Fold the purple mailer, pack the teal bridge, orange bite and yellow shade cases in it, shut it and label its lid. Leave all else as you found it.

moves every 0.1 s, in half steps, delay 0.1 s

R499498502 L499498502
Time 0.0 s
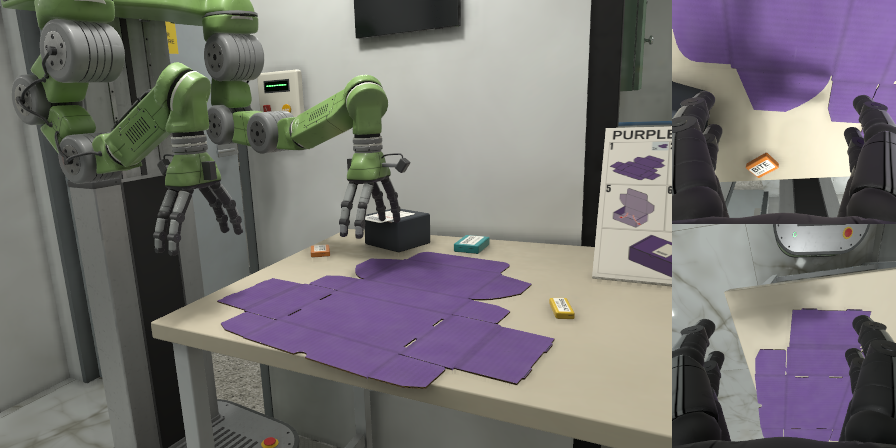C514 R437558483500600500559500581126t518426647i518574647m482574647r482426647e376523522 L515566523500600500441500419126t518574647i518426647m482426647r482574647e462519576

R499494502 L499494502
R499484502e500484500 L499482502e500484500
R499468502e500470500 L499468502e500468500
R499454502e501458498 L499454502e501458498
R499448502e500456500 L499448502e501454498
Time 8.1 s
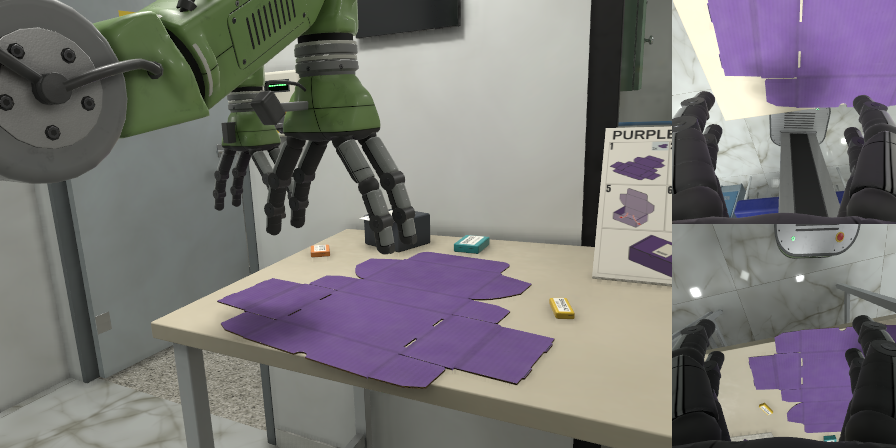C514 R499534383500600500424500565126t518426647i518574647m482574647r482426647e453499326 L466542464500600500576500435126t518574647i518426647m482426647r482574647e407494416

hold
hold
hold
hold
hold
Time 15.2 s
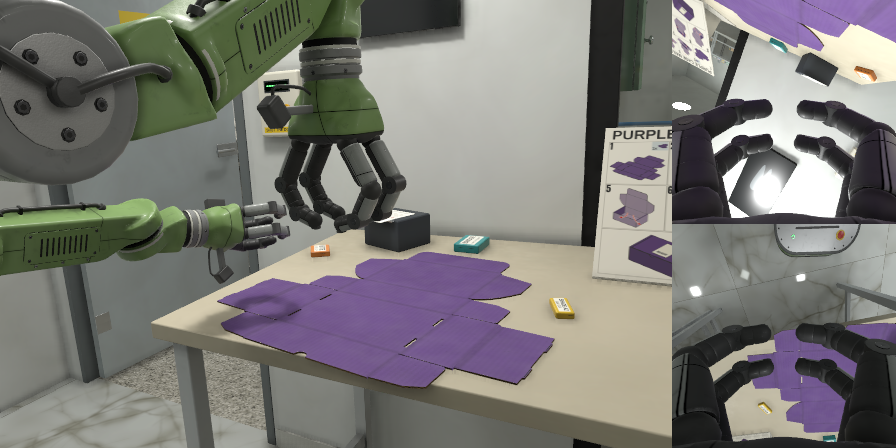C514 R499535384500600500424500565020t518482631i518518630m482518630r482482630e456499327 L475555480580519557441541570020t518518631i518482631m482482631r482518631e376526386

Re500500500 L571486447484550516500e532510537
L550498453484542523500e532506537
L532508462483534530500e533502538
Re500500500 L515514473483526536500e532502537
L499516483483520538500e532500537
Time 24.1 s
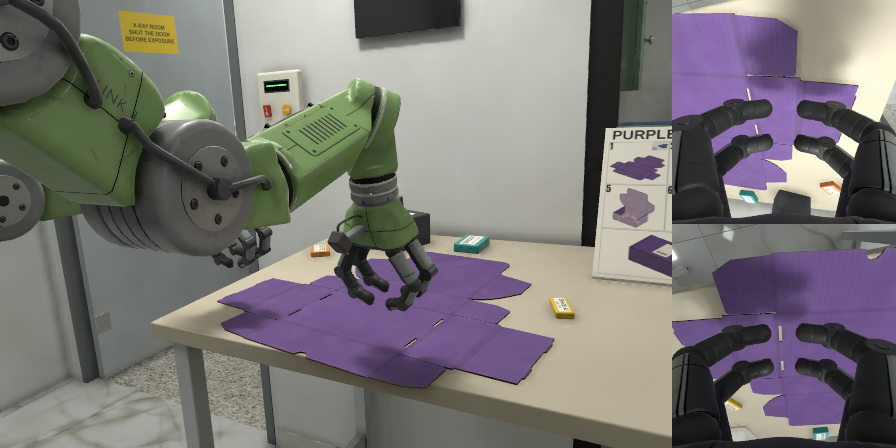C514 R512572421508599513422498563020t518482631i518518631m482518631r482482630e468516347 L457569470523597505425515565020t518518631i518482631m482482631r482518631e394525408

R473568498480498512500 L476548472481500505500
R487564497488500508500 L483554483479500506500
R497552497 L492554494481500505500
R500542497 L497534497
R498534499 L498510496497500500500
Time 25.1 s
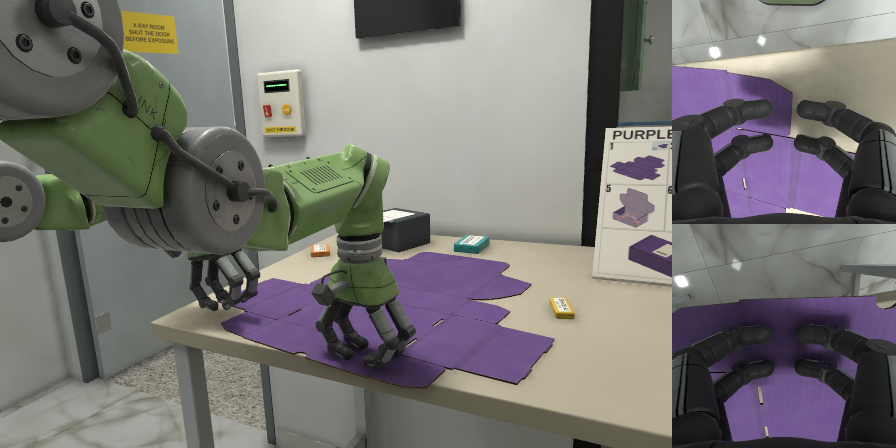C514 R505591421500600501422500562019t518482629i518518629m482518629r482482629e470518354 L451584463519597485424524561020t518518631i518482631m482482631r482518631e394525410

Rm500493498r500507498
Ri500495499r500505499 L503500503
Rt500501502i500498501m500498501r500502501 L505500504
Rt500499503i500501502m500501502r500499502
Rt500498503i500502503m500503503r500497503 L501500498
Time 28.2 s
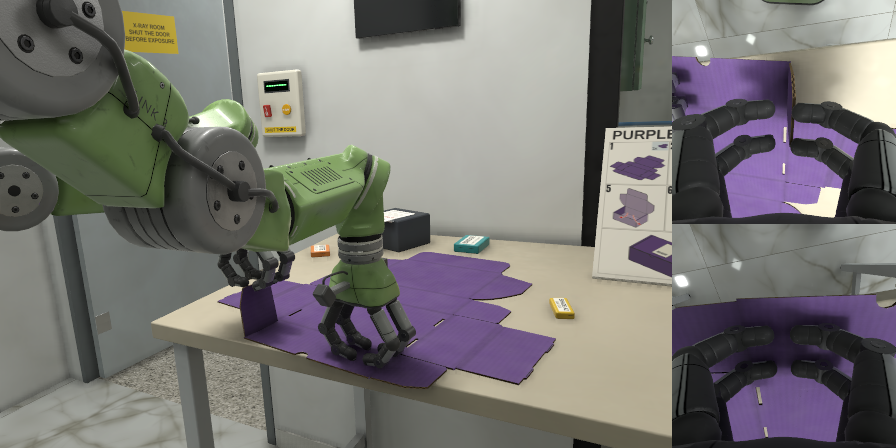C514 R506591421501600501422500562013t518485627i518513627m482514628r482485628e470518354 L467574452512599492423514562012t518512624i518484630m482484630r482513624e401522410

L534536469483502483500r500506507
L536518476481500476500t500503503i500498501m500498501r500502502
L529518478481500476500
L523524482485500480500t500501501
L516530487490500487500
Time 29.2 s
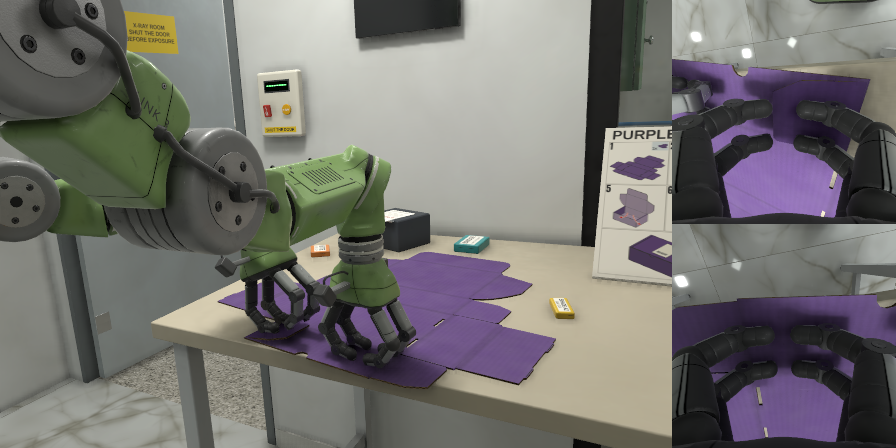C514 R506591421500600501422500562013t518485627i518514627m482514628r482486628e470518354 L479587443531592475429540557019t518518630i518482631m482482631r482517630e400525410

L500518500r500501501
R495514493 L500530500
R495490493 L500532497
R502466491 Lr500504502
R530458483506500508500t500499501i500502501m500502501r500498501 Lt500505504r500505503
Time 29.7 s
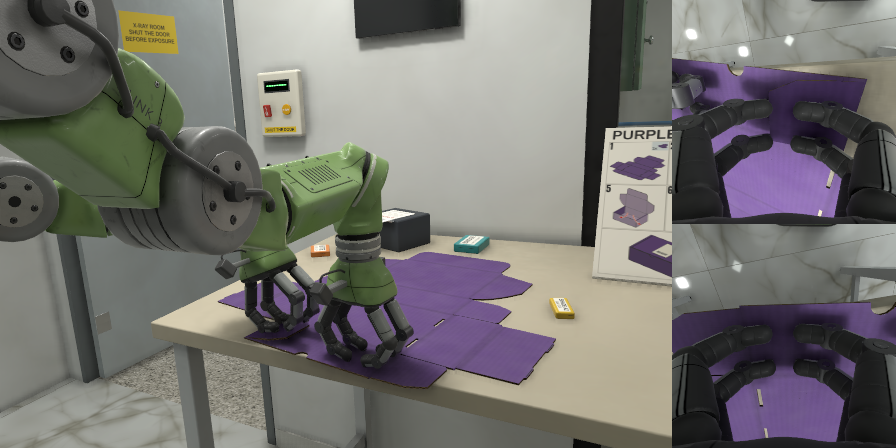C514 R505589420500600500422500562018t518483630i518517630m482517630r482484630e470518353 L478588443530592477428538557016t519515628i518482631m482482631r482514629e401525410

R555470463511500515500 Lt500506504r500506503
R567482452511500517500 Lt500506505r500507504
R571490450511500517500 Lt499507505r500508504
R570504451511500517500 Lt499507505
R563516456511500515500 Lt499507505r500508504
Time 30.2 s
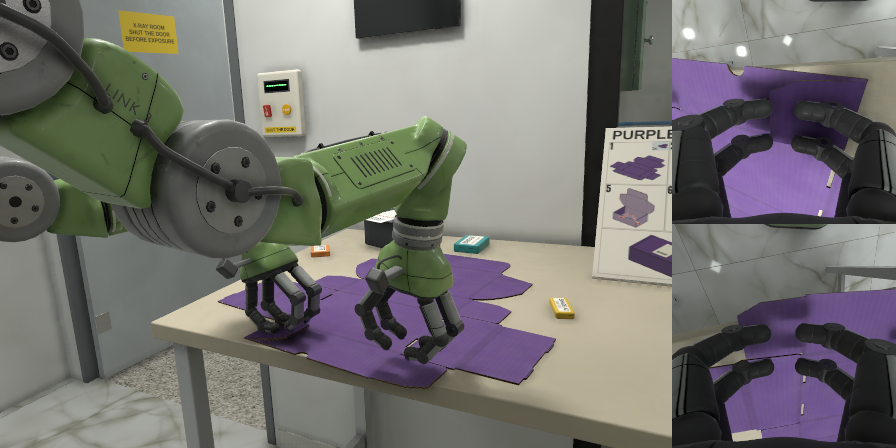C514 R519583409487598511423483561020t518482630i518518630m482518630r482482630e474517348 L478587443529593477427537557018t518516629i518482631m482482631r482515630e401525410

R539524475506500508500 Lt500507505r500508504
R514528493 Lt500507505r500508504
R500530503 Lt500508505r500509504
R498528506
R494518510500500500500
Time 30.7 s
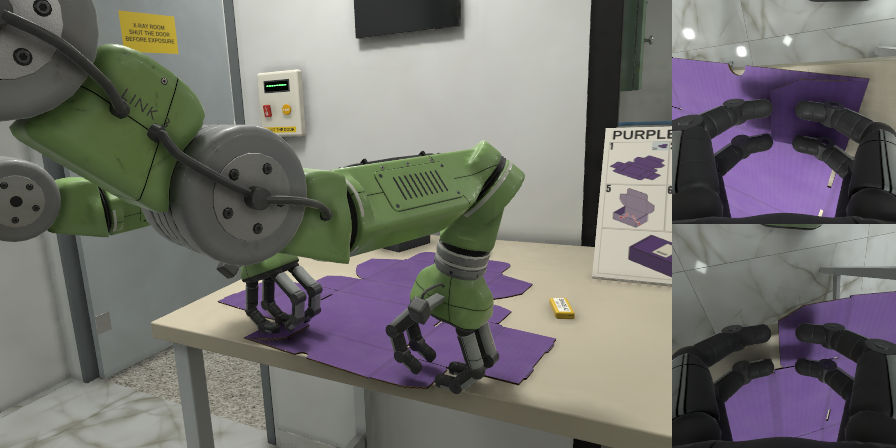C514 R526589404481597515424476560020t518482630i518518630m482518630r482482630e479518347 L479587443529593477427537557019t518517630i518482631m482482631r482516630e401525410

R489506517
R483504517 Lt500508506r500509505
R484504516
R488504511 Lt500509506r500509505
R492504509 Lr500509505
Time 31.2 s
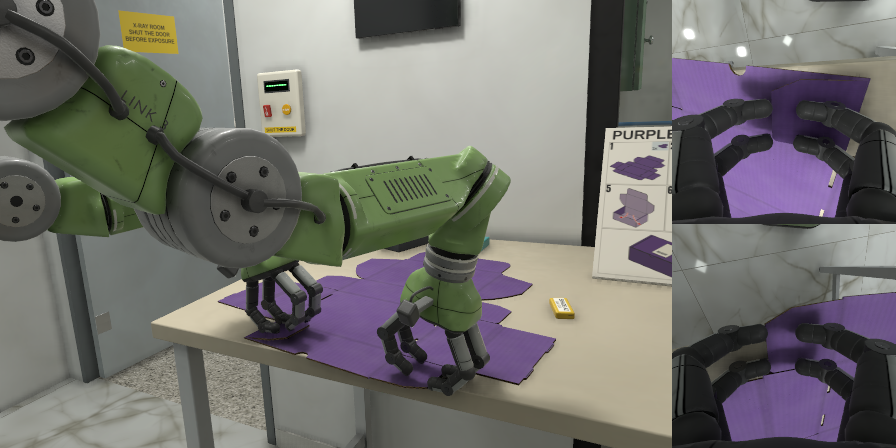C514 R523590406482597515424476560023t518478631i518518630m482518630r482479631e477518347 L479587443529593477427537558019t519517630i518482631m482482631r482517630e401525410

R494496508t500505499r500505499 Lr500509505
R495484506t500506499 Lt499508505
R495478506t500507498r500507498
R494476508t500508497r500507498 Lr500510505
R490474512
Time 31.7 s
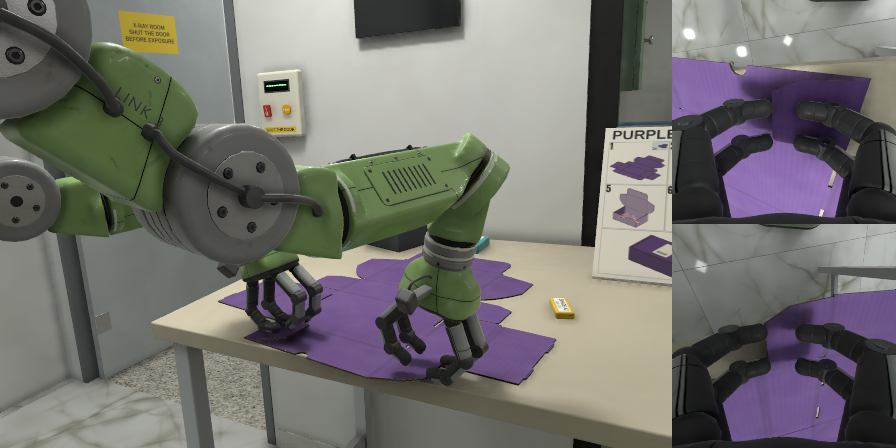C514 R523586406482597515424476560023t518479632i518518630m482518630r482479632e477517347 L479587443529593477427537557020t518518630i518482631m482482631r482517630e401525410

R485472518t500507497r500507497 Lt500507505
R478470523r500506498
R471470528499500502500t500506498
R465474533495500496500 Lt500506505r500510506
R458484538492500491500
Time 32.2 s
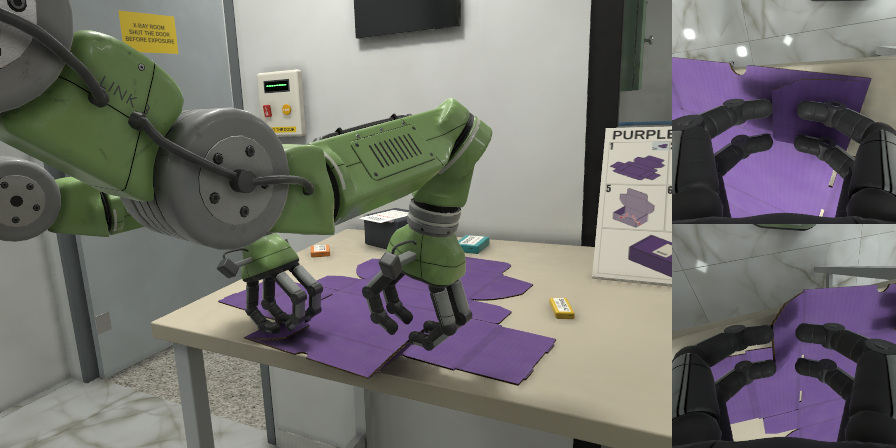C514 R518576409483597514424477561017t518485628i518518630m482518630r482485628e475515347 L479587443530593477427537558020t518518630i518482631m482482631r482518630e401525410

R458504538491500492500t500501501r500500501
R459524536494500495500t500498503r500498503
R460530535500500506500t500495505r500495505
R462530533508500515500t500492508r500491508 Lt500506504
R469530531515500523500t500492506r500490506
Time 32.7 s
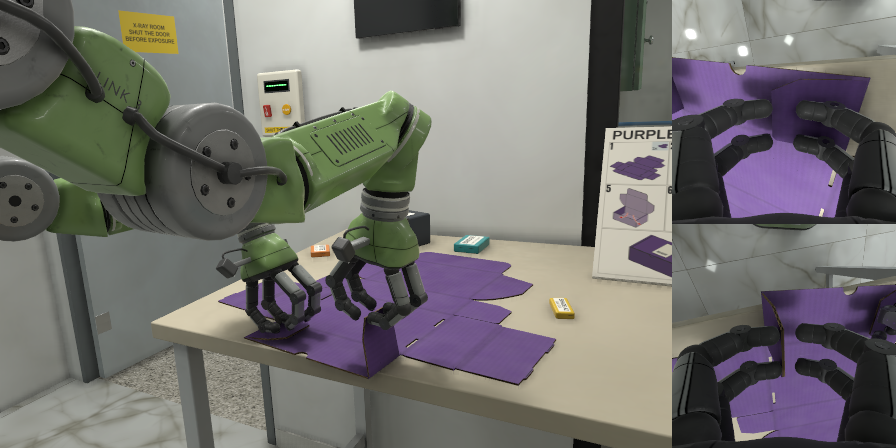C514 R507577418486598511423482561015t518487629i518518630m482518630r482487629e472514349 L479587443530593477428538558019t518517630i518482631m482482631r482517631e401525410

R474518531521500525500t500497501r500494503
R478524523518500523500r500497500 Lr500512506
R482530519513500516500r500500499
R488536514508500509500t500500499
R496538507r500502498
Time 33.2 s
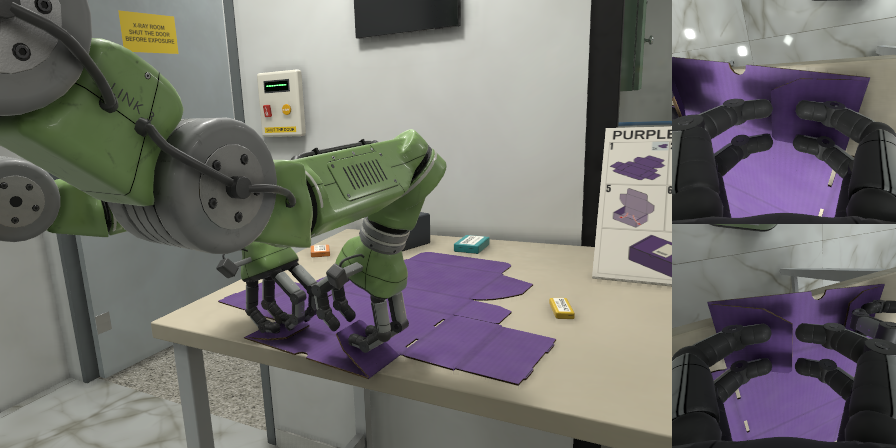C514 R500583424468592525428460557020t518482631i518518630m482518630r482480631e473516349 L479587443530593477428538558019t518517630i518482631m482482631r482517631e401525410

R499524504r500501499
R500510503 Lr500513506
hold
hold
L498516496
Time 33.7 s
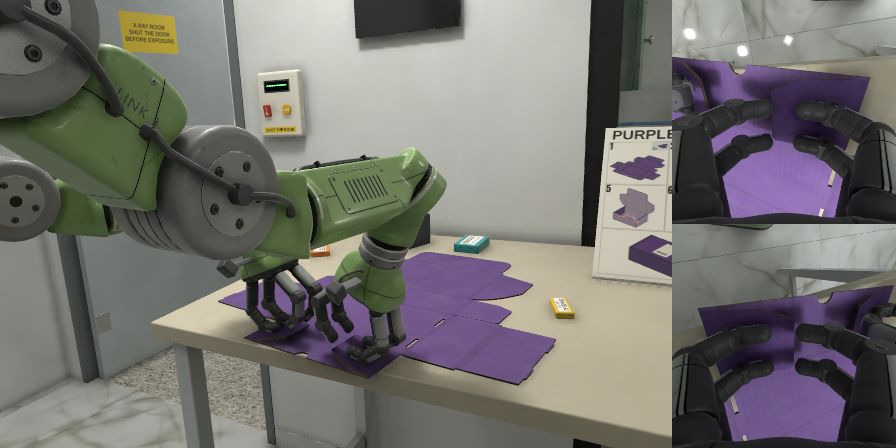C514 R499587425468591525428459557019t518482630i518518630m482518630r482482630e473518350 L479587443530593477428538558019t518517630i518482631m482482631r482517631e401525410

R503500503t500499501r500500501 L498502496
R504484501498500499500t500499501 L495484496497500497500
R507466495497500495500 L493470499502500501500r500511504
R513458485490500487500 L484460507508500509500t500498499r500505501
R521462475484500479500 L472460515515500520500t500496497r500500499
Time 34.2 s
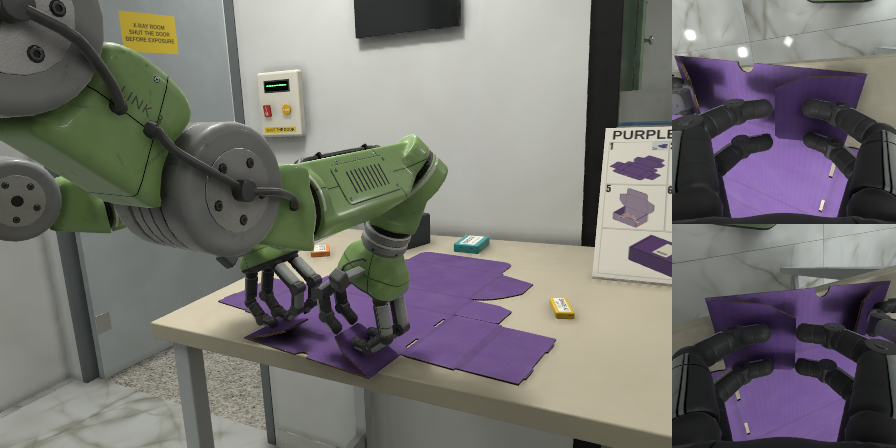C514 R502582424471593523427463558020t518482631i518518630m482518630r482482631e473517349 L478583444528593477427536558025t518523634i518482631m482482631r482528636e400525409

R529470472479500475500 L464470522519500527500t500495497r500494497
R534478471478500474500 L463478529521500528500r500491496e513494503
R535478474481500476500 L466476529519500524500r500491496e512496505
R528470479486500483500 L472470524514500517500e509494505
R515460489492500491500e503494505 L484460513508500509500
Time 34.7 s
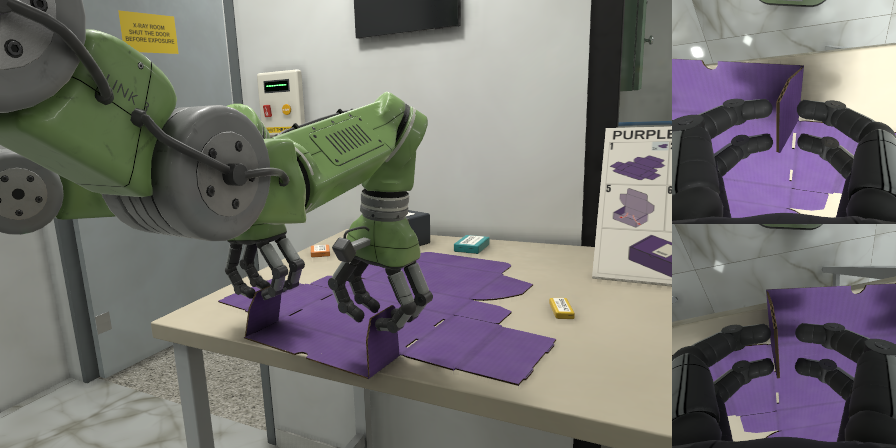C514 R510575417492599507422490562020t518482631i518518630m482518630r482482631e471514349 L469575451508599494422510562020t518518631i518482631m482482631r482520632e402523409

R504456501e507492511 L492456509e507494504
R510468537498500499500 L495466537498502499500e519488527
R521482575497502497500 L497482576495502496500r500499500e525480547
R528500594495502496500 L500496594492502494500e528478557
R531518597497502497500 L501502598494502492500
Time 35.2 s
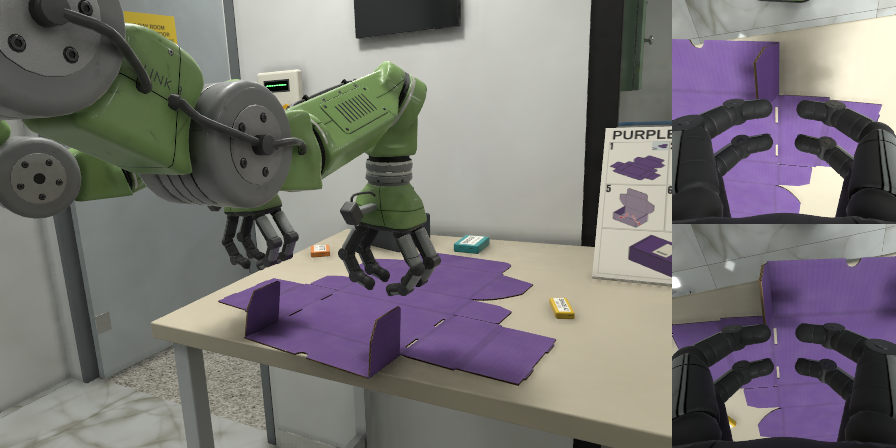C514 R515567426496600503423495563020t518482631i518518630m482518630r482482631e475510357 L467567462508599493423510562020t518518631i518482631m482482631r482518631e405520414

R528534588498502496500 L504512592495502493500
R525546576500504494500 L509522586495502493500
R519566555500504494500 L511534580496502492500
R512572536501502496500 L514544574496502492500
R504550517 L510562553498502493500
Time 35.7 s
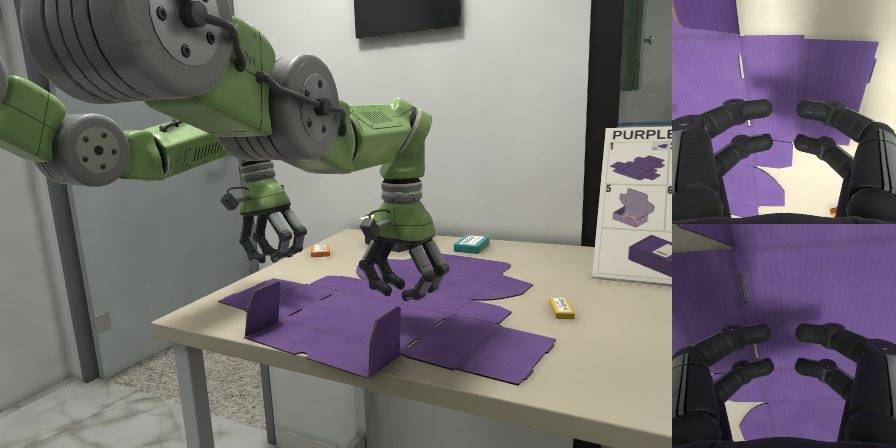C514 R522580447498600499424499565020t518482631i518518630m482518630r482482631e485504379 L470573487514598486425519563020t518518631i518482631m482482631r482518631e413513432

R500518503503500497500 L507570532499502492500
L501548511
R498498496
L500500494
hold
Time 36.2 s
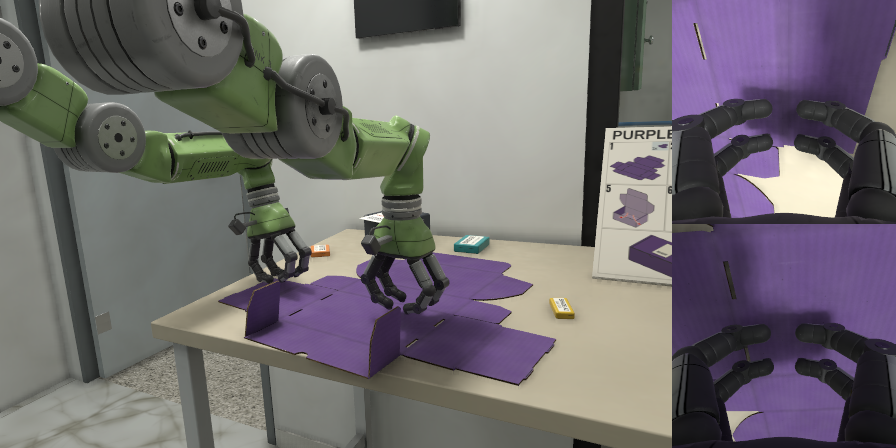C514 R523584448500600500424500565020t518482631i518518630m482518630r482482631e486504382 L471585494518597484427524564020t518518631i518482631m482482631r482518631e416510441

hold
hold
R501500498
L498500496
hold
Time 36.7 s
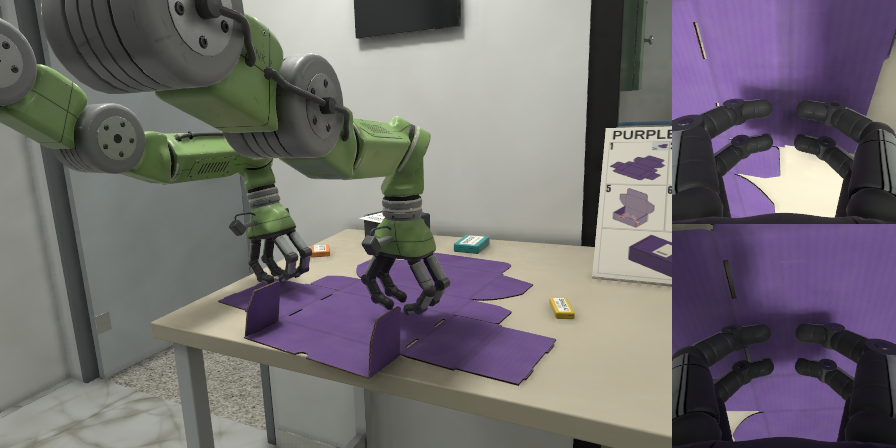C514 R523584449500600500424500565020t518482631i518518630m482518630r482482631e487503382 L471585493518597485427523564020t518518631i518482631m482482631r482518631e416510441

L498498496
hold
hold
B503499501
B512496503
B523491505
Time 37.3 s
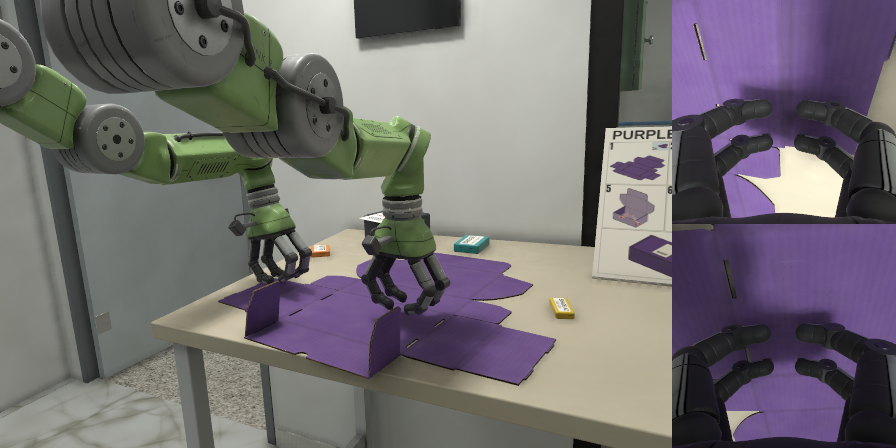C514 R523584449500600500424500565020t518482631i518518630m482518630r482482631e487503383 L471585493518597485426523564020t518518631i518482631m482482631r482518631e416511441

B533487507
L509504502499500502500 B538486509
B539486509
B534487508
B525490506
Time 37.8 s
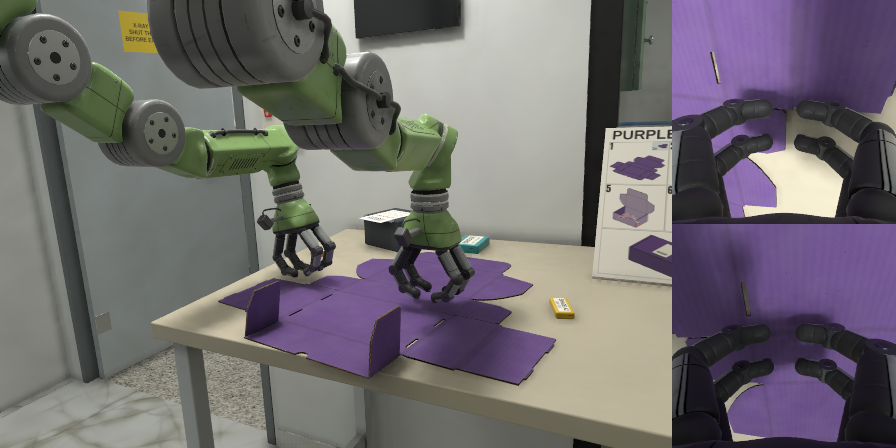C514 R537585461499600500422500563020t518482631i518518630m482518630r482482631e502503394 L484585504518597485425523561020t518518631i518482631m482482631r482518631e430510450

B513495503
hold
hold
hold
hold
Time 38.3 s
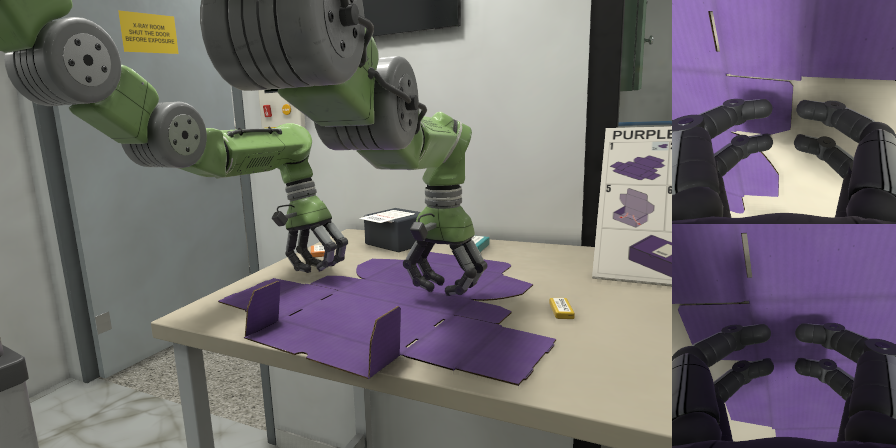C514 R541584465500600500422500562020t518482631i518518630m482518630r482482631e507504398 L488585508518597485424524561020t518518631i518482631m482482631r482518631e434511453

hold
hold
hold
hold
hold
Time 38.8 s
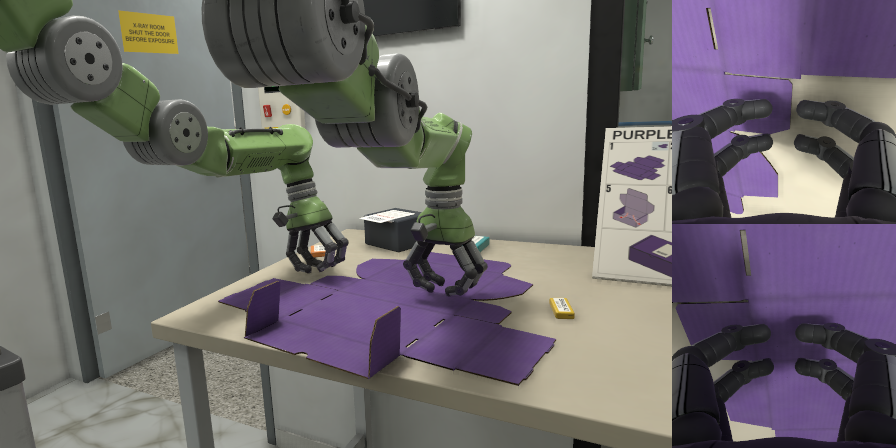C514 R542585466499600500422500562020t518482631i518518630m482518630r482482631e508503398 L488585509518597485424524561020t518518631i518482631m482482631r482518631e435510454

R498500496 L498498496
R500518497 L500510497
R501536496 L501520496
R500546497501500498500 L501524496
R498546496 L501522493501500498500
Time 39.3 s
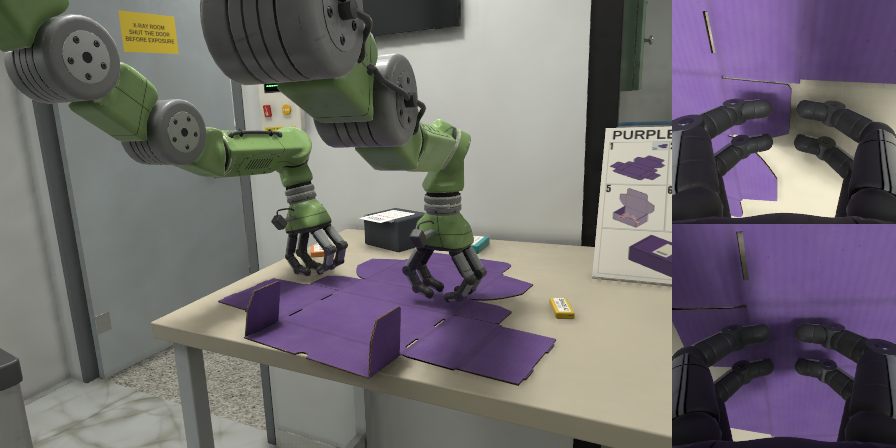C514 R541588465499600500422500562020t518482631i518518630m482518630r482482631e508504399 L488587508518597485424524561020t518518631i518482631m482482631r482518631e435510454

R497532495 L505514488
Ri500501502m500501502 L513506488
L520504488
Rt500499503i500502503 L520504488
Ri500502504m500502503r500498503 L516504490
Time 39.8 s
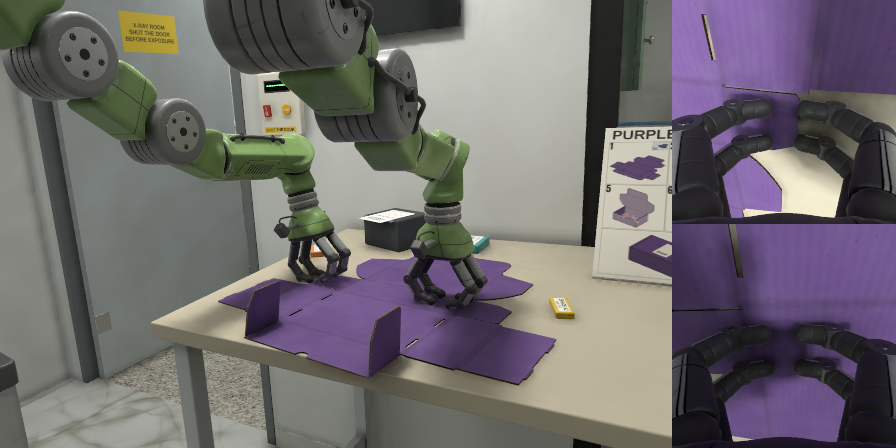C514 R542591466501600501422500562019t518482629i518517628m482517629r482483629e509503401 L489590506518597486424523561021t518519631i518482631m482482631r482519631e436510453

Rt500499504i500503504 L514504493
L512496495t500496499r500496499
R495530491i500504505m500503504 L509484495t500495499r500495499
Rt500500505m500504504 L509476495t500493498r500494498
Ri500505505r500498503 L512474495t500492497r500493497
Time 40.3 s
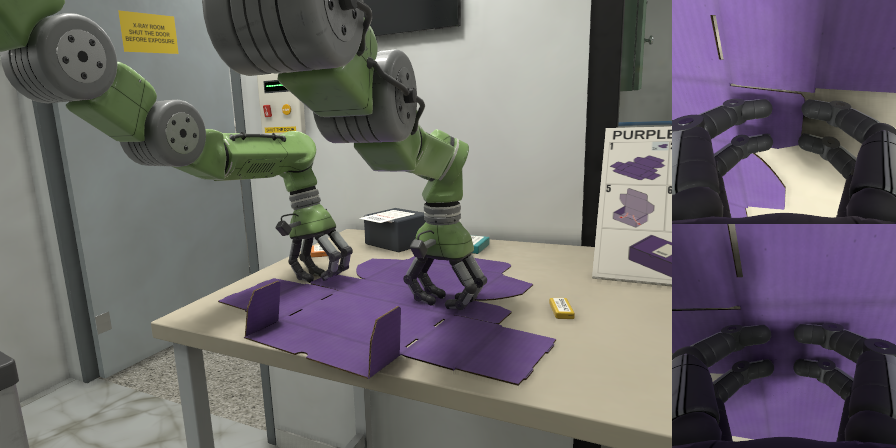C514 R542591466501600501422501562018t519482629i518516629m482516629r482482630e509503401 L490588505518597486424523561024t518522632i518482631m482482631r482522632e436511452

Ri500505505r500498503 L516472493t500492497r500492497
Ri500505505m500505503 L520468488t500492497r500492497
Rt500499504 L528466482t500492497r500493497
Ri500506505m500505503r500497503 L535470477
Rt500498505 L543474471502500504500
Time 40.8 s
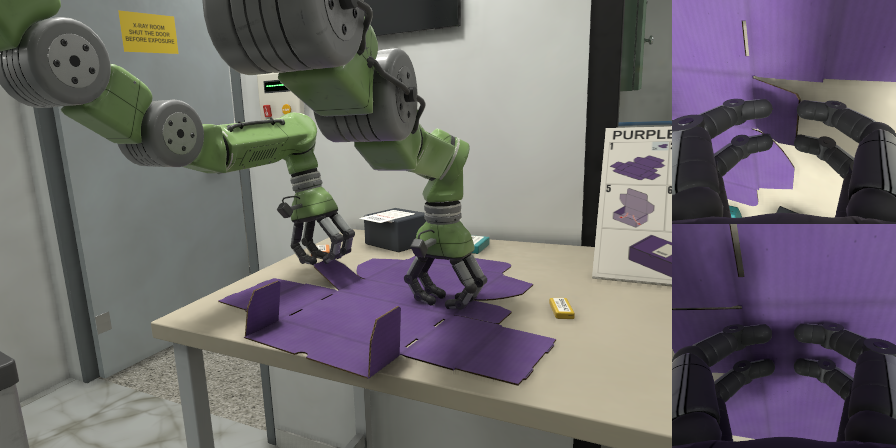C514 R542591466501600501422501562018t519483630i518517630m482517630r482483630e509503401 L492579503519597486424523561019t518517630i518482631m482482631r482517630e436511451

L545484468507500511500
Ri500506505m500505503r500496503 L547504466507500511500t500500502
Rt499497504i500506505m500505503 L545522468504500508500t500502503r500502503
Ri500506505m500505503 L543528468496500499500t500505506r500505505
Rt499496504i500507505r500495502 L539530470488500487500t500508508r500508507
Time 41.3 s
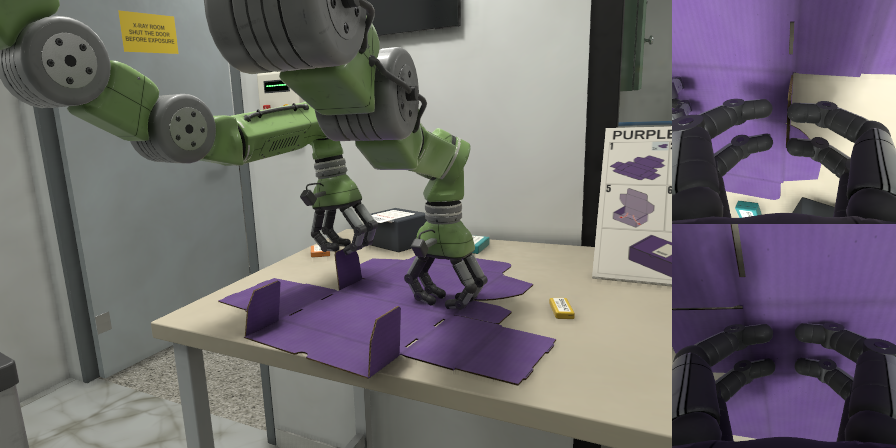C514 R542591466501600501422500562018t518484631i518517630m482518631r482483631e510502401 L503574496512599491423515562011t518510624i518482631m482482631r482510624e442509447

Rm500505503 L535528474481500479500t500508506r500507505
Rt500495505 L534518479481500476500t500505503r500503501
Rr500495503 L527524481484500479500
Rt500495505 L520530485487498484500t500502500
Rt500494505i500508505 L515534492493498489500
